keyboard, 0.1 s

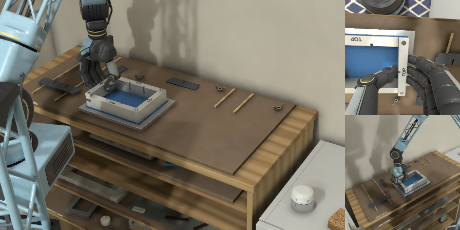R -291 934 1665, -3 100 2, -82 -4 58, 14, tips 0 -20 175, 30 17 178, 0 18 178, -30 18 178. Camera 1010, -3 54 84, 100 6 0

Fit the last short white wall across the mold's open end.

> f3 x14 thumb 0 -7 2 index 0 4 1 middle 0 4 1 ring 0 3 1
